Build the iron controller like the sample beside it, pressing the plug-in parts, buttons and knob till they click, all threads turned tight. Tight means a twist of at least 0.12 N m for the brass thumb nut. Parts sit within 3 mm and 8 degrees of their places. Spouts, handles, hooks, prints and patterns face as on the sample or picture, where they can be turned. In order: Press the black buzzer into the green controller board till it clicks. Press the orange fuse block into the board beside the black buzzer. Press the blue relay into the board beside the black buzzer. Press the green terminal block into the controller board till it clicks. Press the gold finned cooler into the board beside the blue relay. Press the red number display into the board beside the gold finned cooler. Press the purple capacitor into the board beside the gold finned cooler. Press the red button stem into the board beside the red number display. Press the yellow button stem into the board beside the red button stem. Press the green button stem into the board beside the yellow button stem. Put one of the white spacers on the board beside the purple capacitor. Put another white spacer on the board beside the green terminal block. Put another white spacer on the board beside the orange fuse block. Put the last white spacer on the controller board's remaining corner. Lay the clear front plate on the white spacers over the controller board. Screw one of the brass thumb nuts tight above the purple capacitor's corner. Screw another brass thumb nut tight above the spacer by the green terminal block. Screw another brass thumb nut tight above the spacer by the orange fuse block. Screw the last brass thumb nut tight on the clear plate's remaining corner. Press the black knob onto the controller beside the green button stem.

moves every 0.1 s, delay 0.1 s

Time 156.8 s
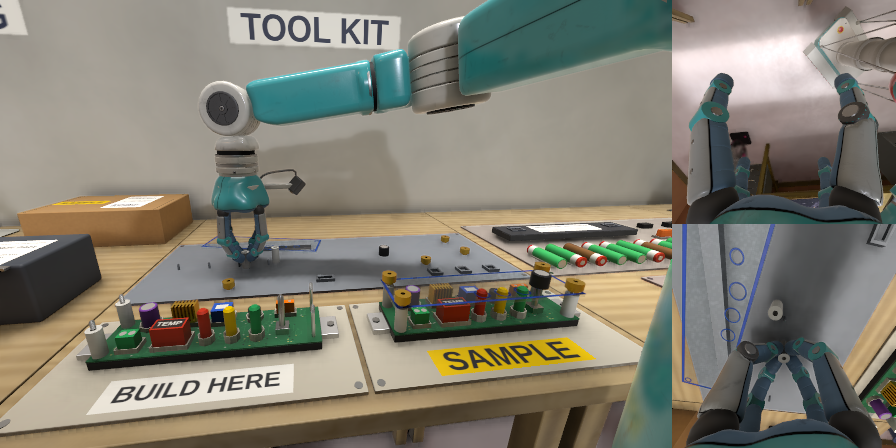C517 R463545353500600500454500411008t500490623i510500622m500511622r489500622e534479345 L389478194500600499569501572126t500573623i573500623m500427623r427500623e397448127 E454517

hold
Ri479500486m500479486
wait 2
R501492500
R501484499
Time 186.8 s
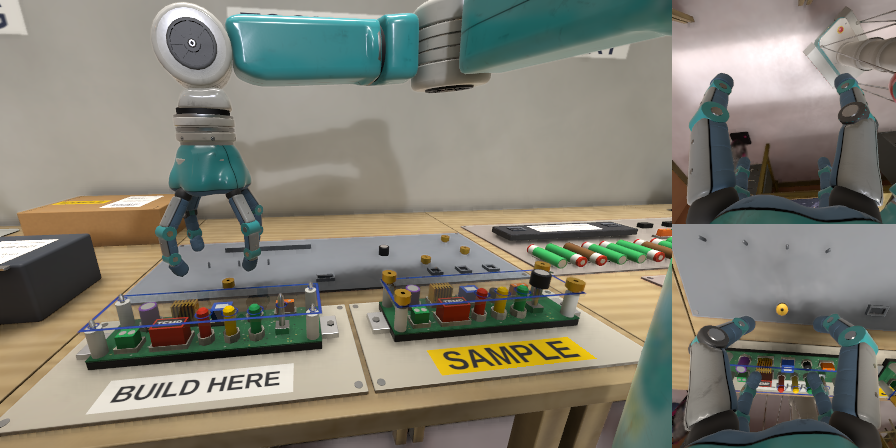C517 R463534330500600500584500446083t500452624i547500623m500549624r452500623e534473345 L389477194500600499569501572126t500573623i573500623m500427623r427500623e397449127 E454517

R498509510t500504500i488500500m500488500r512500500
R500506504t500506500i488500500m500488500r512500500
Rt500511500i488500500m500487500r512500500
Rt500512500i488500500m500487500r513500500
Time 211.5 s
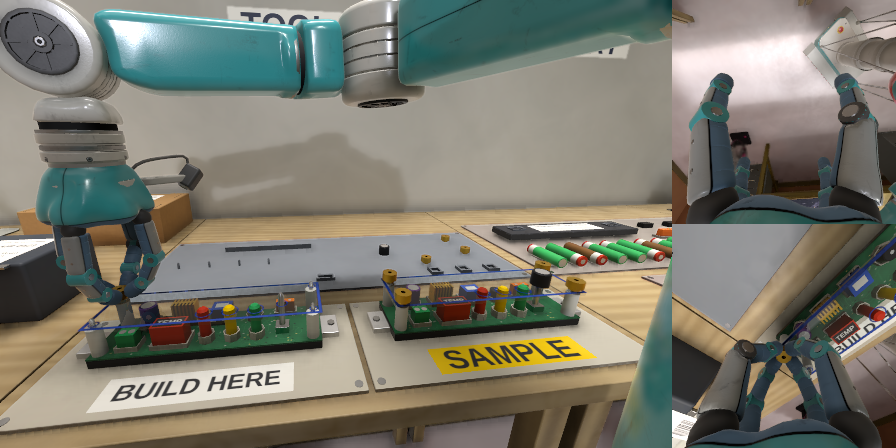C517 R443538312500600500497500400009t500489622i511500621m500512622r488500622e512478336 L389477194500600499570501572126t500573623i573500623m500427623r427500623e397449127 E454517

R501497500500559500500
R500497501500559500500
R501497501500559500500e500499500
R501497501500560500500
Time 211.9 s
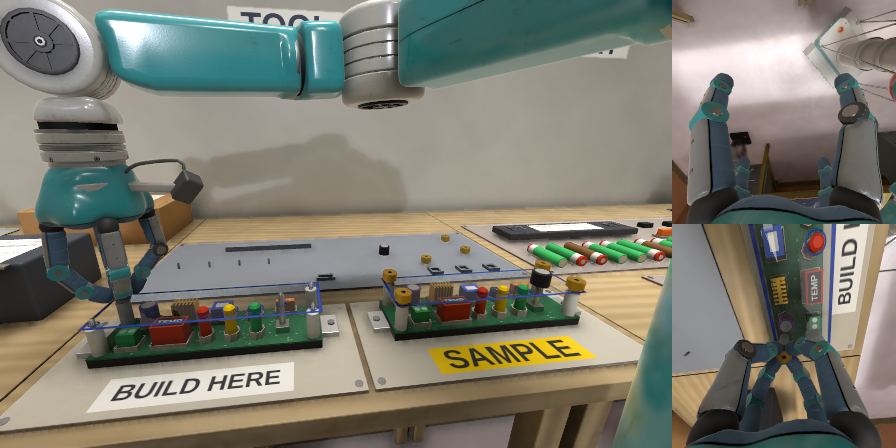C517 R443538312500600500421500439009t500489621i511500621m500512622r488500622e512479336 L389477194500600499569501572126t500573623i573500623m500427623r427500623e397449127 E454517

R501497501500560500500
R501497501500559501500
R501497501500559501500e502499501
R501497501499560500500
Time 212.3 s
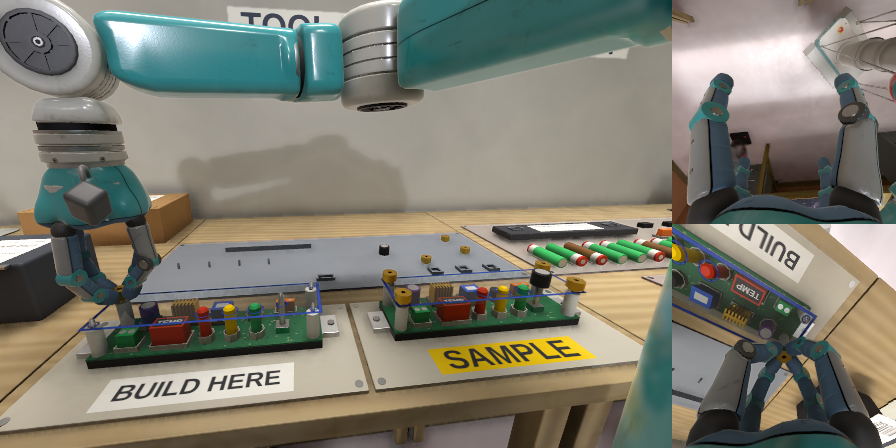C517 R443538312500600500403500523009t500489622i511500621m500512622r488500622e512479336 L389477194500600499569501572126t500573623i573500623m500427623r427500623e397449127 E454517

R501497501499560500500
R501497501500560500500
R501497501500560500500e500500500
R501497501500560500500
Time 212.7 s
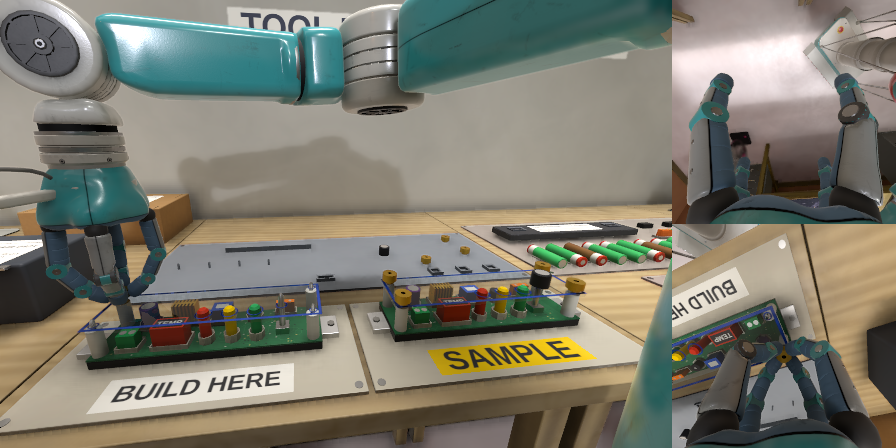C517 R443538312500600500457500590009t500489622i511500621m500512622r488500622e512480336 L389477194500600499569501572126t500573623i573500623m500427623r427500623e397449127 E454517

R501497501500560500500t500511494i485500491m500484490r516500490
R501497501500560500500t500501500i499500500m500499500r501500500
R501497501500546501500t500499500i501500500m500501500r499500500e501499501
R502497501500523501500t500498499i502500500m500503500r498500500
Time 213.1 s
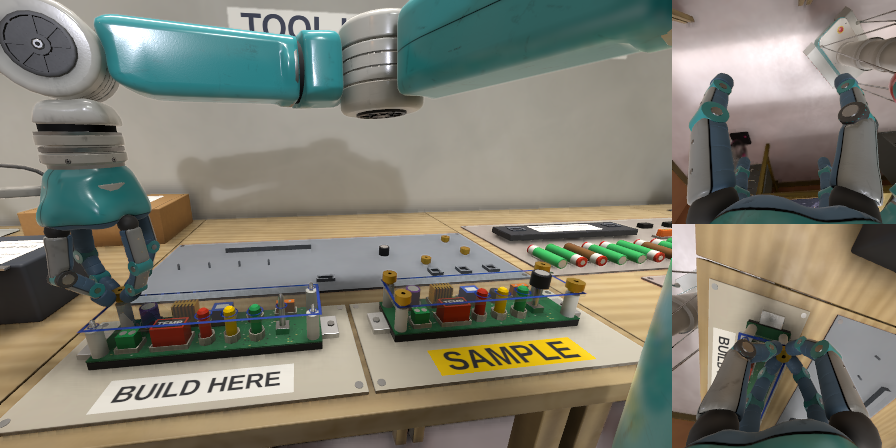C517 R443538312500600500543500590012t500487622i512500622m500512622r487500622e512481336 L389477194500600499569501572126t500573623i573500623m500427623r427500623e397449127 E454517

R501498500t500498498i503500499m500503499r498500499
Rt500500499m500503500
Rt500500499
hold
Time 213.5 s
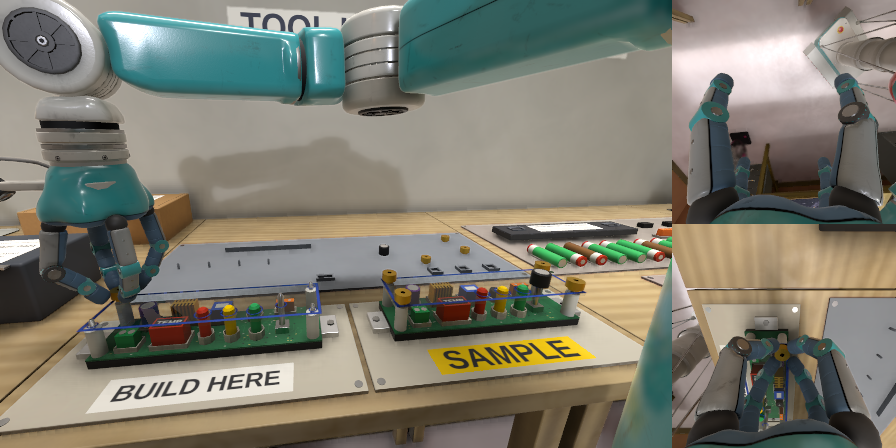C517 R443537313499600500561500579018t500484622i515500621m500515622r484500622e512480336 L389477194500600499569501572126t500573623i573500623m500427623r427500623e397449127 E454517

R501497499500487500500
R501496499500463499500
R501495499501446500500
R500496499501441500500
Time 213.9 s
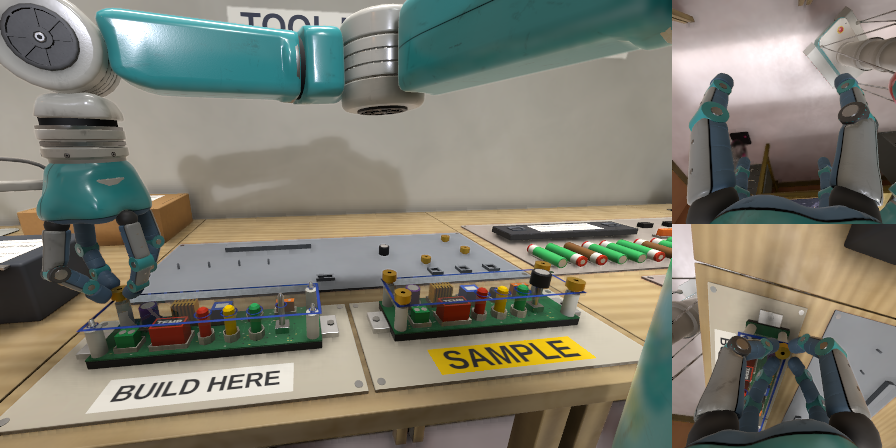C517 R443537313500600500528500596019t500484622i516500621m500516622r484500622e512480336 L389477194500600499569501572126t500573623i573500623m500427623r427500623e397449127 E454517

R500497500500441500500t500499501i501500501m500502501r499500501e499494500
R501498499500441500500t500498501i502500501r498500501
R501499500501441500500i503500502m500503501
R501499499501441500500t500498501r498500500
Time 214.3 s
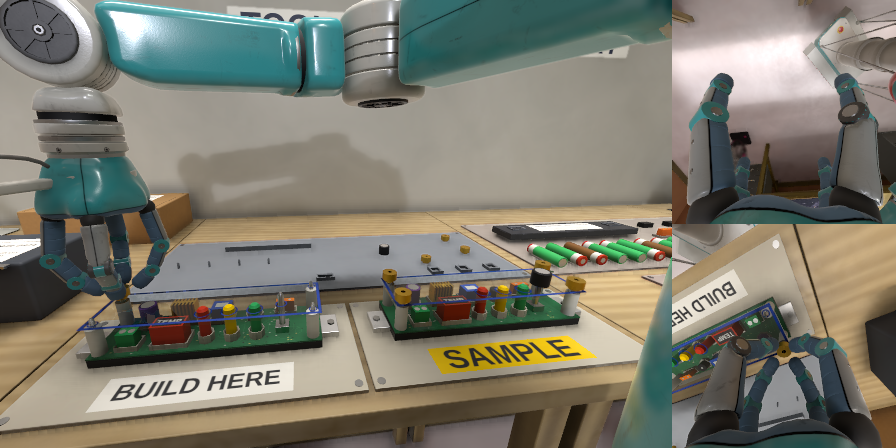C517 R443536313500600500443500582021t500483622i517500622m500517623r483500623e512478336 L389477194500600499569501572126t500573623i573500623m500427623r427500623e397448127 E454517

R500499499500441499500r498500500
R500499500500441499500
R501499500501441500500e500497500
R501498500501440500500
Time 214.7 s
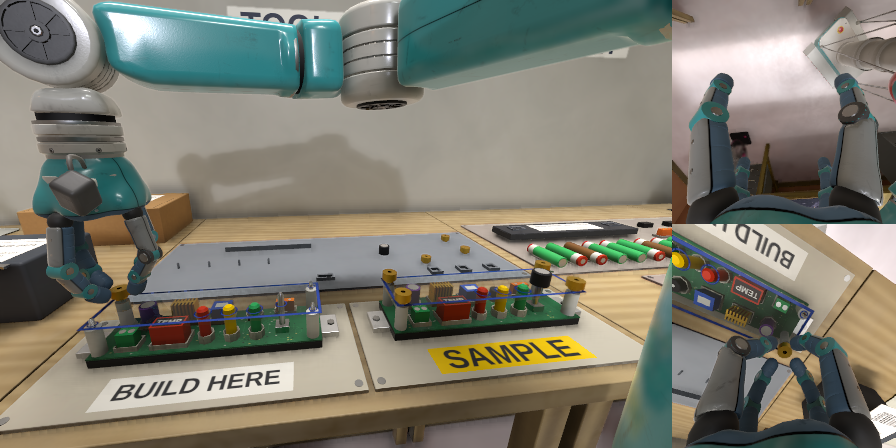C517 R443536313500600500400500508024t500481623i518500623m500519623r481500623e512479336 L389477194500600499570501572126t500573623i573500623m500427623r427500623e397449127 E454517

R501498499500440500500
R500499499500441500500
R500499500500441500500e500498500
R501498499501441500500
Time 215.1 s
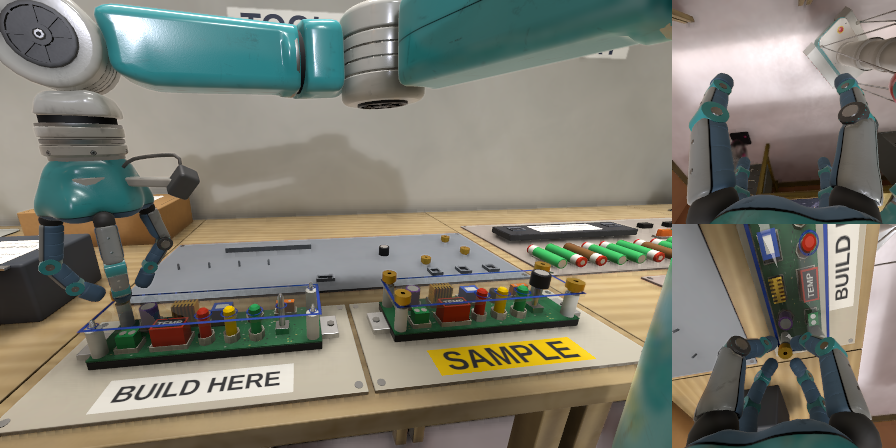C517 R443536313500600500432500427024t500481623i519500623m500519623r481500623e512478336 L389477194500600499569501572126t500573623i573500623m500427623r427500623e397449127 E454517

R501498499501441500500
R500499499500441500500
R500499500500441500500e500499500
R501498500501440500500
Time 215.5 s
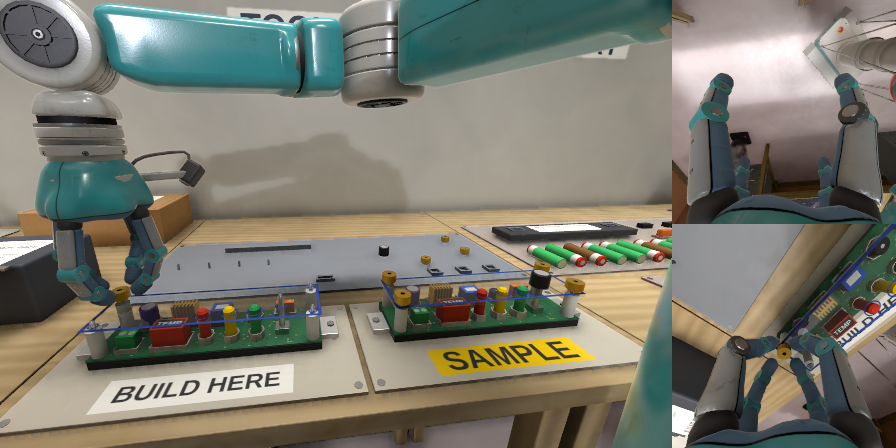C517 R443537313500600500514500401024t500481623i519500623m500519623r481500623e512478336 L389478194500600499569501572126t500573623i573500623m500427623r427500623e397449127 E454517

R501499499501440500500
R500500499500441500500
R500501500500441500500t500505500i495500500m500495500r504500500e500498500
R501502500500441500500
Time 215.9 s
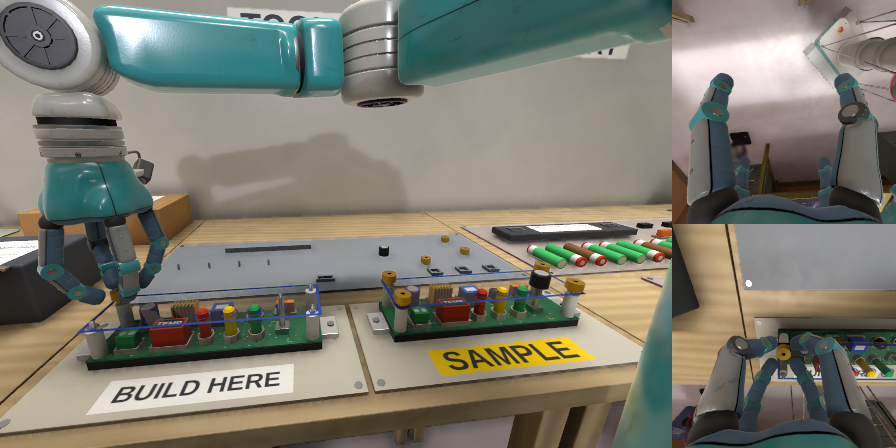C517 R443537313500600500586500449024t500481623i519500623m500519623r481500623e512478336 L389478194500600499569501572126t500573623i573500623m500427623r427500623e397449127 E454517

R501501499501454500500t500505500i495500500r504500500
R501500499500478500500t500505500i495500500m500495500r505500500
R500499499500494500500m500496500r505500500
Rt500501499i498500499m500499499r501500499
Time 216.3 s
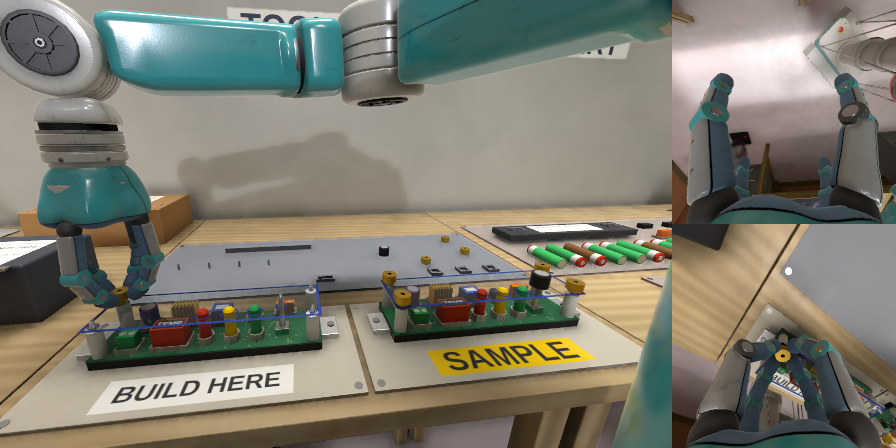C517 R443538313500600500600500499014t500486624i513500624m500514623r485500623e512478336 L389478194500600499569501572126t500573623i573500623m500427623r427500623e397449127 E454517

R501498500t500509494i487500492m500487492r513500492
R501499500500514500500t500515490i478500485m500478485r521500486
R501499500500537500500t500517490i478500485m500477485r522500486
R501497500500553501500t500520487i473500481m500473481r527500481e501498501
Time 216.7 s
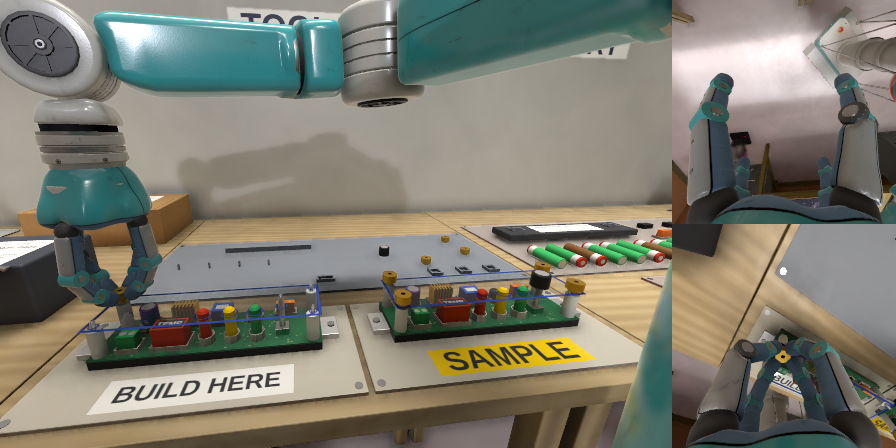C517 R443538313500600500599500484010t500488622i510500622m500512622r487500622e512478336 L389478194500600499569501572126t500573623i573500623m500427623r427500623e397449127 E454517

R501497500500559501500t500521486i472500479m500472479r529500479
R500497499500551500500t500522485m500471478r530500478
R500499499500490500500r532500476
Ri475500480r533500475
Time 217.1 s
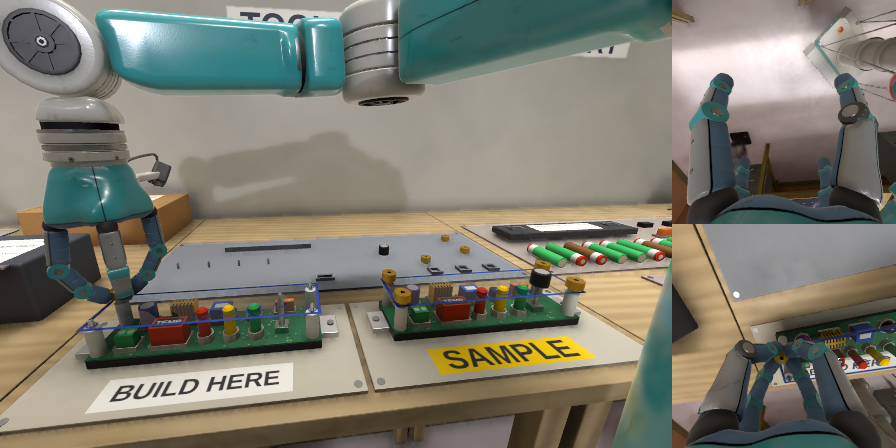C517 R444538313500600500567500425009t500489622i508500621m500511621r485500623e512478336 L389477194500600499569501572126t500573623i573500623m500427623r427500623e397449127 E454517

Rr532500476
hold
Ri475500481m499473480
hold
Rm499474480
Rt500516490i481500487m499479486r526500483
Rt500506497i493500496m500492496r510500496
